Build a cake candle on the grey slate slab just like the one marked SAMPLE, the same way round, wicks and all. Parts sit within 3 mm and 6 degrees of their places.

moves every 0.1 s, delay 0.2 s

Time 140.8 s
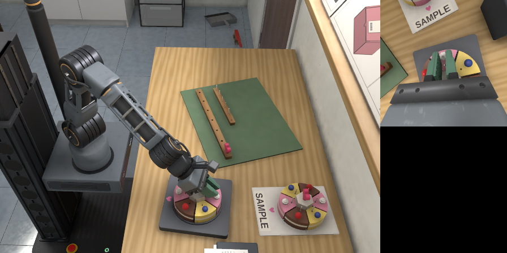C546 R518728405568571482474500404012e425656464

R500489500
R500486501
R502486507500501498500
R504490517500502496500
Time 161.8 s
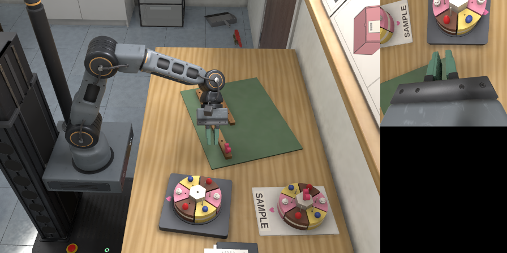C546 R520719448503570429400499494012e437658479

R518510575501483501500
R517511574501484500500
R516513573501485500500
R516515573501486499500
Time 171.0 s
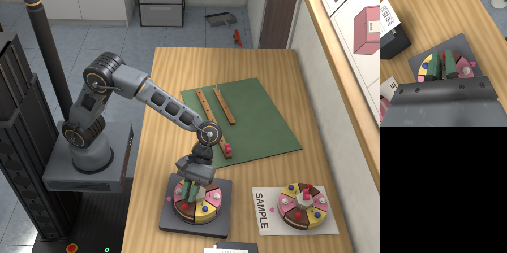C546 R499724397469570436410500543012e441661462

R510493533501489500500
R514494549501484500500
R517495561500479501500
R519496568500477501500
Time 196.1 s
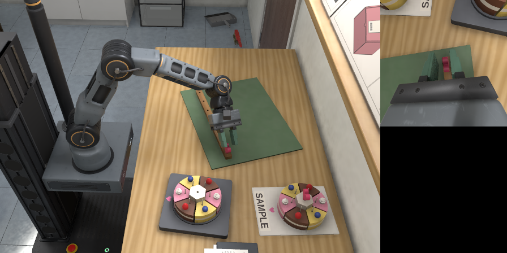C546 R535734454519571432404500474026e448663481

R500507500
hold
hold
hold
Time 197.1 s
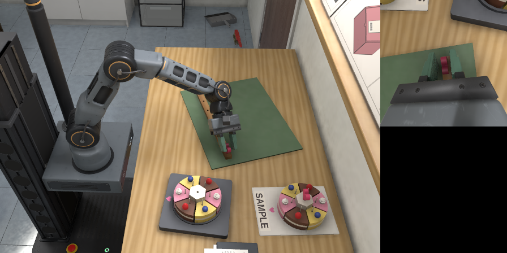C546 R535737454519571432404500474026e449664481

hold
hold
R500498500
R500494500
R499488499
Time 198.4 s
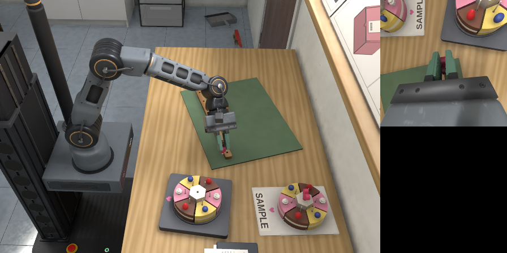C546 R525721437513571430401504485011e438659476

R465488439500516501500
R468495443500515502500
R474500454500512503500
R481504468500509503500
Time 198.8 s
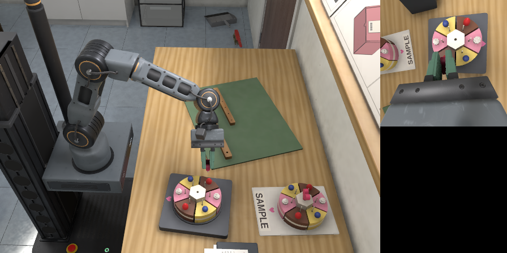C546 R512716416500571429400503504011e434657472

R489506482500505502500
R496506493500502501500
R500505497
R500503499
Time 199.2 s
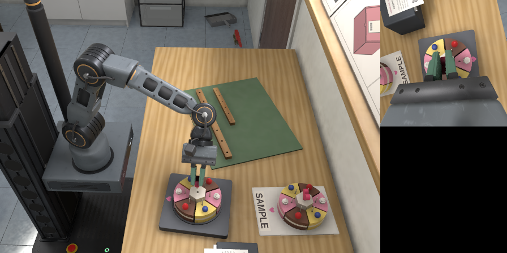C546 R506718404490571430401500515011e434658468

hold
hold
hold
hold
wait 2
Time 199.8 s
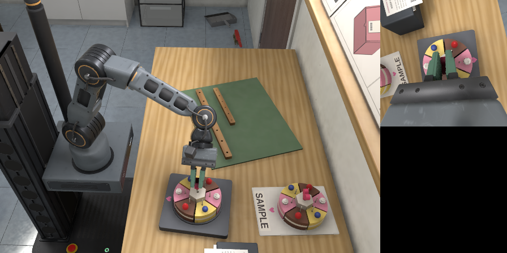C546 R506719404489571430401500515011e435658467

hold
R501501498
R501503498
R501505499
R500505500499500500500
R500506500
R500506500
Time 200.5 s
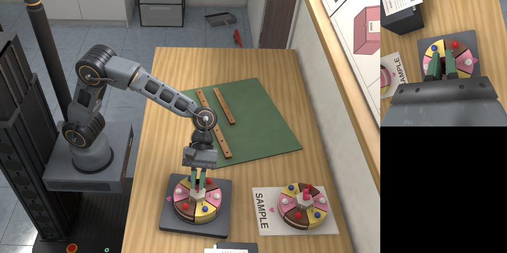C546 R506720403489571430401500515011e436658467

R500506500
R500504500
hold
hold
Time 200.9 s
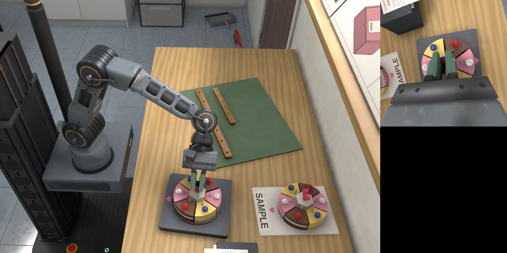C546 R506722403489570430401500515011e436658467

R500501500500500500514
hold
hold
hold
hold
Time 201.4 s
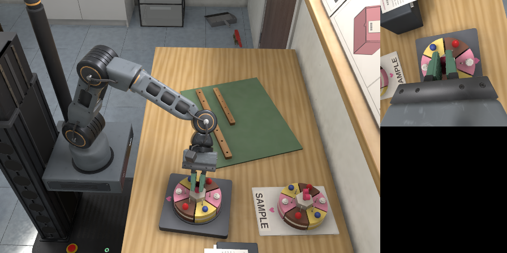C546 R506723403489570429401500515021e436659467

hold
R500498500
R500494500
R500489500
R500484500
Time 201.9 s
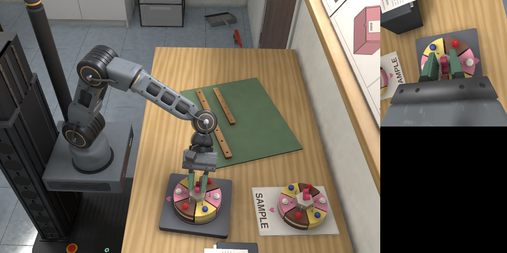C546 R506723403489570429401500515025e436659467

R498480499501499500500
R492479496503497500500
R483480491505493500500
R469477485506487499500
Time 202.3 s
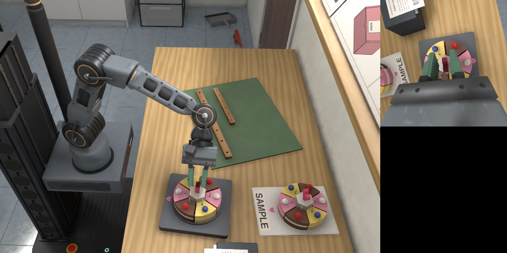C546 R505716403490571430401500514025e434658467

R456472480506481498500
R446470477503478498500
R444471476499478498500
R449476478495481499500
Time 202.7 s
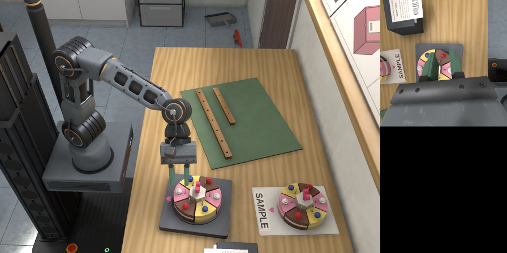C546 R491705396505576436400501493025e420654471

R458482482493486500500
R473490489494491501500
R486495494496496501500
R495498498
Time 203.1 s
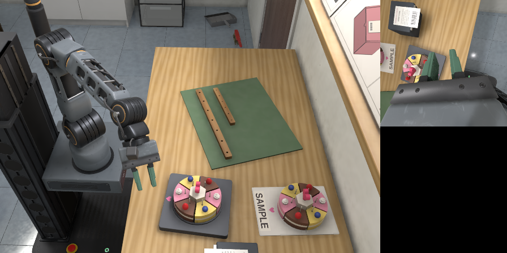C546 R471696388522572434405502470025e404653483

hold
R500500500500500500500
hold
hold
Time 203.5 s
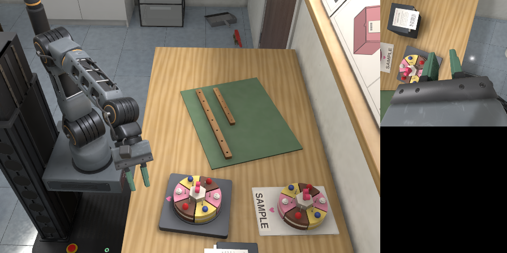C546 R469695387523571433405500467025e402653485

hold
hold
hold
hold
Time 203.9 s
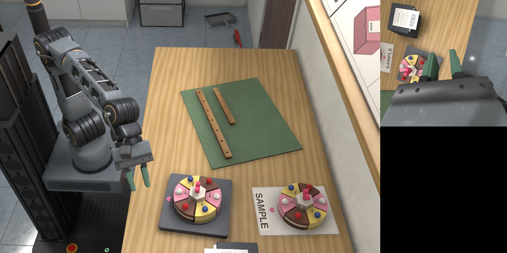C546 R469696387523571433405500467025e402653485

hold
hold
hold
hold
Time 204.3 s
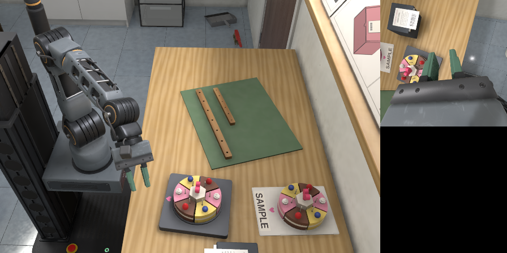C546 R469696387523571433405500467025e402653485

done
